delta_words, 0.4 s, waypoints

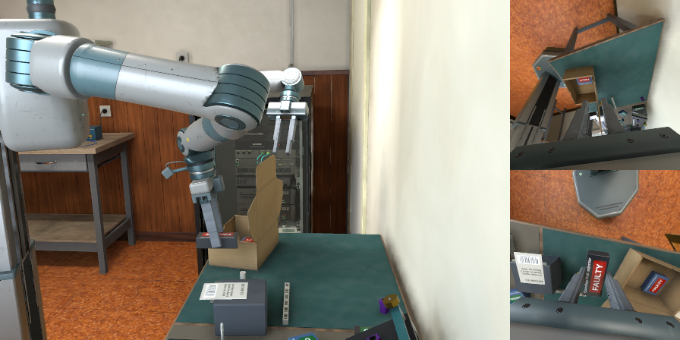R -108 441 1157, 18 98 -2, 9 0 100, 45. L 78 282 1502, -18 82 -55, 95 0 -31, 30. Base. Camera 1418, -1 22 97, 100 3 0

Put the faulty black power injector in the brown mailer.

R right 28 up 8 away 130 cw 10 close 11 L away 1 tipaway 0 B500500500
